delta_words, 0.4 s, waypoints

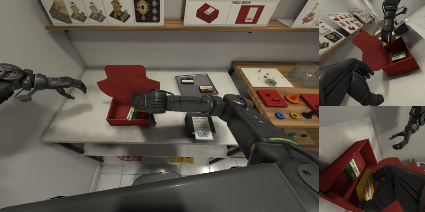R -86 447 334, 12 82 56, -98 1 21, 49, tips 14 7 104, 18 69 106, 3 67 105, -11 63 102, -23 65 92. L -385 401 357, 21 97 11, -85 24 -47, 48, tips 12 -9 104, 18 -70 105, 3 -70 105, -10 -71 102, -23 -72 92. Base. Head -8 54. Camera 1339, 0 81 58, 100 0 0

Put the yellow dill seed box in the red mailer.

R left 68 down 8 ccw 2 close 15t501517498i499486498m501497500r500500500l500500500 L right 0 open 1t500499500i500500500m500500500r500500500l500500500 B500500500 E501500
